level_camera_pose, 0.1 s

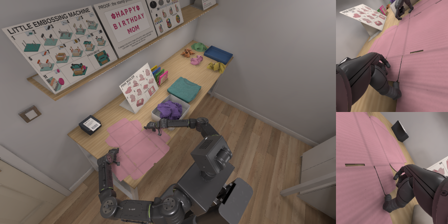R -22 1169 740, -7 98 18, -97 -11 20, 29, tips 12 11 91, 13 67 92, 6 37 63, -8 34 56, -18 33 50. L -250 1169 489, 6 100 6, -10 7 -99, 28, tips 13 -11 91, 13 -68 91, 6 -37 63, -9 -34 55, -18 -33 50. Base. Camera 1169, 9 77 63, 99 -12 0
R494792435493598518403489520029t500500500i500500500m500500500r500500500l500500500 L438792372506600506490507401028t500500500i500500500m500500500r500500500l500500500 B500500500

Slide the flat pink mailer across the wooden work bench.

R495793425491599510401490505029t502499500 L440793362506600506487506401030t500501500i500501500
